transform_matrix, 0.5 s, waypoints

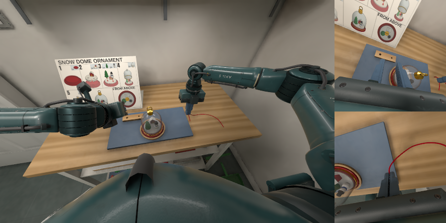R 476 -188 82, -16 9 -98, -1 -100 -9, 1. L 442 123 185, 74 -11 -66, 2 -98 18, 29. Base. Camera 108 -14 507, 67 -12 -73, -17 -99 0
right matrix: 0.988 -0.013 -0.157 0.476 0.001 -0.996 0.088 -0.188 -0.157 -0.087 -0.984 0.082; gripper: 0.001
left matrix: 0.671 0.015 0.741 0.442 0.140 -0.984 -0.107 0.123 0.728 0.175 -0.663 0.185; gripper: 0.029
base: 0.000 0.000 0.000

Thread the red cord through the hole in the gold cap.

right matrix: 0.957 -0.001 -0.291 0.502 0.045 -0.987 0.152 -0.083 -0.288 -0.159 -0.944 0.129; gripper: 0.000
left matrix: 0.672 0.014 0.741 0.442 0.139 -0.984 -0.108 0.123 0.728 0.176 -0.663 0.185
